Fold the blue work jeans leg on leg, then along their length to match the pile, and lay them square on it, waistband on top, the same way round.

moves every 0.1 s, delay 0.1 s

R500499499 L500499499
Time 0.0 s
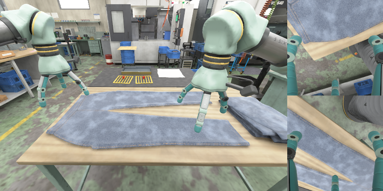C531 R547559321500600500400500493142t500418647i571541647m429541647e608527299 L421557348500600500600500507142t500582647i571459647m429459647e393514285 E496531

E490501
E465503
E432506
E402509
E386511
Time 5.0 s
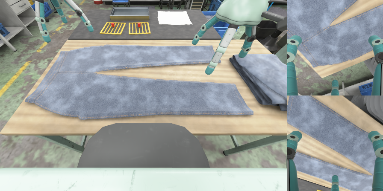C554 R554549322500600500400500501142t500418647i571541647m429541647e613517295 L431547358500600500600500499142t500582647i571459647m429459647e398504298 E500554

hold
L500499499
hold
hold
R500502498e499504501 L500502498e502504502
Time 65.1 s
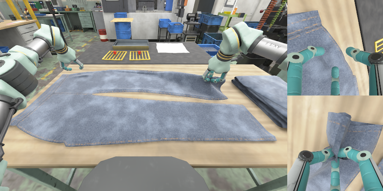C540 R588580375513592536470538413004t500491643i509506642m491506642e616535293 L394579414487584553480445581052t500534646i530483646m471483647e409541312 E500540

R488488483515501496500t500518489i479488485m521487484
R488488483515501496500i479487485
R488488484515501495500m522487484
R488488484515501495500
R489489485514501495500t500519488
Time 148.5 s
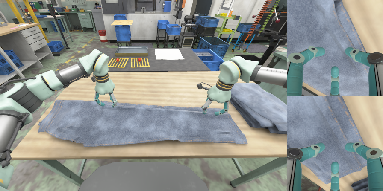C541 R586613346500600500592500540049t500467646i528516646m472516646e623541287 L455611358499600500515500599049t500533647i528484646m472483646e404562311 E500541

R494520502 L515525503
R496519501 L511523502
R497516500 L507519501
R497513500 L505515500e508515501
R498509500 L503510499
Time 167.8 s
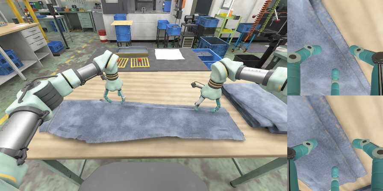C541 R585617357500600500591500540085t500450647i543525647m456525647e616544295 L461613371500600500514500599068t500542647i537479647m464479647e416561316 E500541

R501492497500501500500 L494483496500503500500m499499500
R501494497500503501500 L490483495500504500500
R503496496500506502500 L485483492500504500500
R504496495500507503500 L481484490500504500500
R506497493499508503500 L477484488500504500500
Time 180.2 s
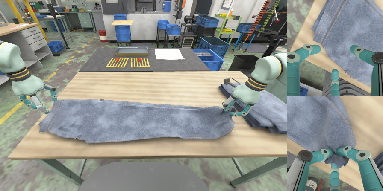C541 R601602336485599501599515500007t500488644i510504643m489505643e635542270 L388594338500600500539500592070t500543647i537479647m463479647e365548272 E500541

R476470498501500500500
R471469499502500499500
R468468498
R465468498503500497500
R462469498503501495500
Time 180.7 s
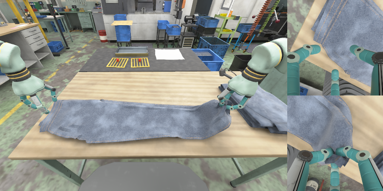C541 R590590336487599503599513500007t500489644i510504643m489505643e632536273 L388594338500600500539500592070t500543647i537479647m463479647e365548272 E500541

R460470498504501493500
R458470498503501491500
R456471498504500490500
R455472498504500490500
R454476498504500490500
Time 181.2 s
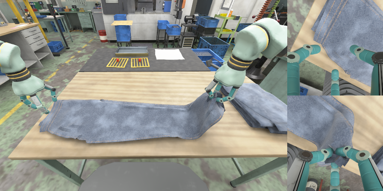C541 R573578336499600508600501500007t500489644i510504643m489506643e623526282 L388594338500600500539500592070t500543647i537479647m463479647e365548272 E500541

R454479498504500490500
R454485498504500490500
R454489498504501489500
R454496498503501488500
R454503498502501487500
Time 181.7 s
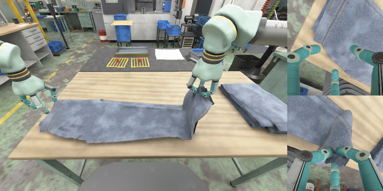C541 R556573336513598513599487499007t500489644i510504643m489506643e611518292 L388594338500600500539500592070t500543647i537479647m463479647e365548272 E500541

R454510498501501486500
R453515498501501486500
R453519498501501486500
R454522498502501486500
R456525498502500486500
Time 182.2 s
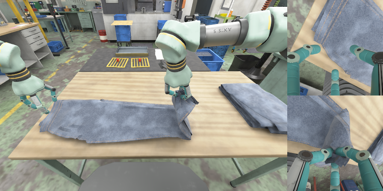C541 R535579336535593514594465497007t500489643i510504643m489506643e580512307 L388594338500600500539500592070t500543647i537479647m463479647e365548272 E500541

R458526498502500486500
R460527498501501487500m525486482
R462527498500501488500i477489483
R463529499500501489500t500518489
R465530499500500490500
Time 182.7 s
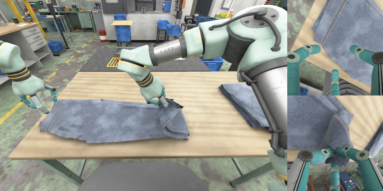C541 R518590336552584514585448496007t500489643i510504643m489506643e553517313 L388594338500600500539500592070t500543647i537479647m463479647e365548272 E500541

R468531499500500491500
R471530498500500493500
R475528498500500494500
R479526498500500494500
R483522499500500495500
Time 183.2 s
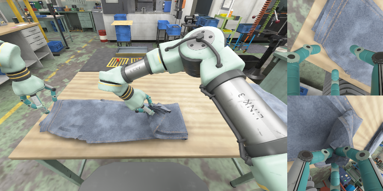C541 R507603336562578514579438496007t500489643i510504643m489506644e533527314 L389594338500600500539500592070t500543647i537479647m463479647e365548272 E500541

R486520499500501496500
R489516499501501497500
R491513498501500497500
R494509498
R497505498500500499500
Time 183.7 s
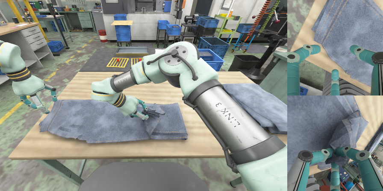C541 R502610336566574513575434495007t500489643i510504643m489506644e524533313 L389594338500600500539500592070t500543647i537479647m463479647e366548272 E500541

R498502499
hold
hold
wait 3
R502499499
R503499499
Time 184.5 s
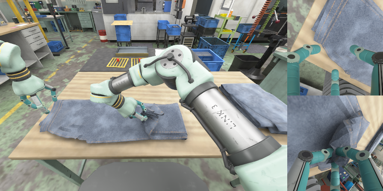C541 R501611336566574513575434495007t500489643i510504643m489506644e523534313 L389594338500600500539500592070t500543647i537479647m463479647e366548272 E500541

hold
hold
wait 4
R500499498500500499500
R499501498500500498500
R496503499500500497500e488512498
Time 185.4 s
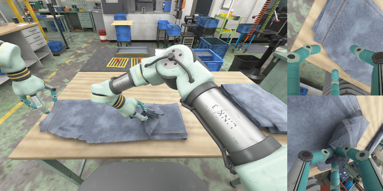C541 R501611336567574513575434495006t500489643i510504643m489506644e522535313 L389594338500600500539500592070t500543647i537479647m463479647e365548272 E500541

R494505499500500496500e485516497
R492507499500500496500e483518496
R492508499499500495500e481518494
R492508499500501495500e481520494
R492508498500501496500e484521495 L501498499
